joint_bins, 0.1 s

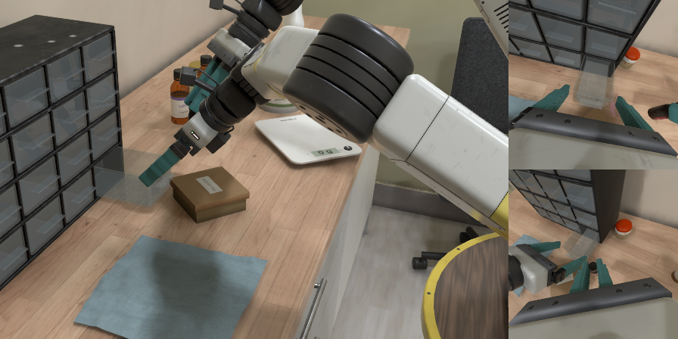R joints -3 33 -21 85 48 49 94, 761 -182 152, 46 43 -78, 68 -73 0, 17. L joints 9 55 54 93 -101 56 -93, 772 -66 79, 67 1 -74, 1 -100 0, 104. Camera 322 807 602, 27 -84 -48, -94 -33 4

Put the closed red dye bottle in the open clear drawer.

127 134 131 118 127 134 127 0 134 121 132 136 131 128 129 240
